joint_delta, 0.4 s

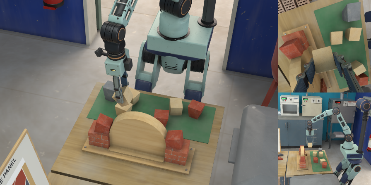R joints 23 26 11 97 0 60 -100, 510 -93 179, -2 10 -99, -100 4 3, 49. Torso joints 367. Base. Camera 1745 302 1372, -71 -19 -68, -27 96 1

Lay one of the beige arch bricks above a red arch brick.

R579664533207587682394491
